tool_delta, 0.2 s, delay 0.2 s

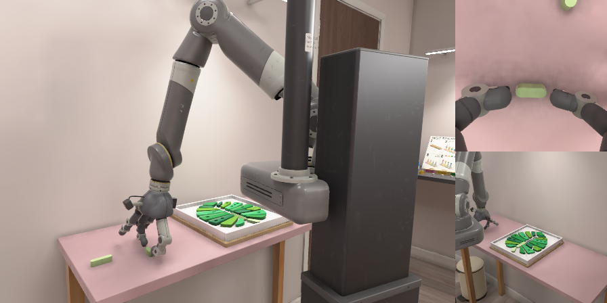R -225 390 833, -16 98 -7, -67 -5 74, 42, tips 0 -34 158, 30 123 159, 0 32 160, -30 125 157. Base. Camera 1259, 0 12 99, 100 -1 0

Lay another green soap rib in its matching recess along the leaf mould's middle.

R499500502500500500498t500503500i500503498m500497500r500500500 B500500500
